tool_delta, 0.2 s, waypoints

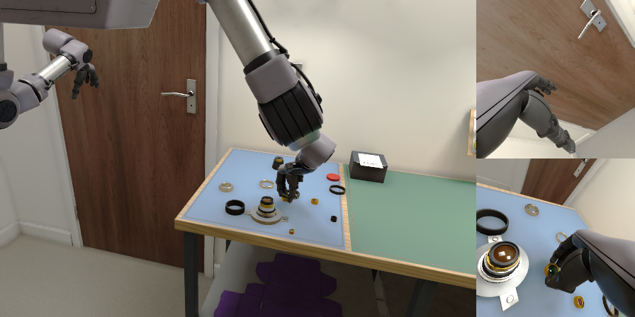R 173 505 887, 0 100 0, -39 0 92, 25, tips 15 24 125, 22 64 126, 5 64 126, -11 40 60, -27 38 55. L -545 274 1187, -25 94 24, -23 18 -96, 96, tips 15 12 123, 26 -105 124, 5 -106 125, -16 -106 122, -40 -102 103. Base. Camera 544, 2 40 92, 100 -5 0

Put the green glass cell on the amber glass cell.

R521492468500499514486t501508498i500497499m500496499r500501498l500501498 L500501500 B500499500
